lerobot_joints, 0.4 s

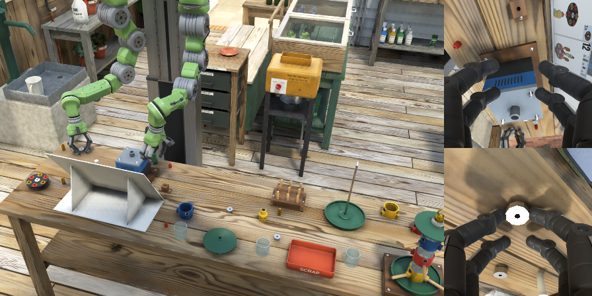R joints 26 -31 47 74 159 102 -10, 386 -296 20, 15 13 -98, -67 75 0, 21, tips 18 -19 146, 18 18 146, -18 17 145, -18 -17 145. L joints 0 -2 52 59 135 144 -69, 514 150 170, -5 -20 -98, 97 -26 0, 44, tips 18 30 146, 18 -30 147, -18 -29 146, -18 30 147. Torso joints 797. Base. Camera 1854 829 1270, -78 -22 -58, -28 96 1
{"right_j1.pos": 26.2, "right_j2.pos": -31.1, "right_j3.pos": 46.5, "right_j4.pos": 73.8, "right_j5.pos": 159.0, "right_j6.pos": 102.1, "right_j7.pos": -10.4, "right_grip.pos": 17, "right_thumb_x.pos": 18.4, "right_thumb_y.pos": -19.0, "right_thumb_z.pos": 146.0, "right_index_x.pos": 18.4, "right_index_y.pos": 18.4, "right_index_z.pos": 145.8, "right_middle_x.pos": -18.4, "right_middle_y.pos": 17.1, "right_middle_z.pos": 145.4, "right_ring_x.pos": -18.4, "right_ring_y.pos": -17.1, "right_ring_z.pos": 145.3, "left_j1.pos": 0.3, "left_j2.pos": -2.4, "left_j3.pos": 52.4, "left_j4.pos": 58.5, "left_j5.pos": 135.0, "left_j6.pos": 144.3, "left_j7.pos": -68.6, "left_grip.pos": 35, "left_thumb_x.pos": 18.4, "left_thumb_y.pos": 30.0, "left_thumb_z.pos": 146.3, "left_index_x.pos": 18.4, "left_index_y.pos": -29.5, "left_index_z.pos": 146.7, "left_middle_x.pos": -18.4, "left_middle_y.pos": -29.4, "left_middle_z.pos": 146.3, "left_ring_x.pos": -18.4, "left_ring_y.pos": 29.7, "left_ring_z.pos": 146.7, "t1.pos": 797.0, "forward.pos": 0.0, "left.pos": 0.0, "turn_left.pos": 0.0}

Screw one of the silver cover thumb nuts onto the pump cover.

{"right_j1.pos": 26.1, "right_j2.pos": -31.9, "right_j3.pos": 47.9, "right_j4.pos": 74.8, "right_j5.pos": 158.0, "right_j6.pos": 104.2, "right_j7.pos": -10.9, "right_grip.pos": 4, "right_thumb_x.pos": 18.4, "right_thumb_y.pos": -8.3, "right_thumb_z.pos": 142.9, "right_index_x.pos": 18.4, "right_index_y.pos": 4.9, "right_index_z.pos": 141.8, "right_middle_x.pos": -18.4, "right_middle_y.pos": 6.6, "right_middle_z.pos": 142.2, "right_ring_x.pos": -18.4, "right_ring_y.pos": -6.3, "right_ring_z.pos": 141.9, "left_j1.pos": 0.3, "left_j2.pos": -2.5, "left_j3.pos": 52.4, "left_j4.pos": 58.5, "left_j5.pos": 135.0, "left_j6.pos": 144.3, "left_j7.pos": -68.6, "left_grip.pos": 35, "left_thumb_x.pos": 18.4, "left_thumb_y.pos": 30.4, "left_thumb_z.pos": 146.2, "left_index_x.pos": 18.4, "left_index_y.pos": -29.9, "left_index_z.pos": 146.2, "left_middle_x.pos": -18.4, "left_middle_y.pos": -29.3, "left_middle_z.pos": 146.4, "left_ring_x.pos": -18.4, "left_ring_y.pos": 29.6, "left_ring_z.pos": 146.4, "t1.pos": 797.0, "forward.pos": 0.0, "left.pos": 0.1, "turn_left.pos": 0.0}
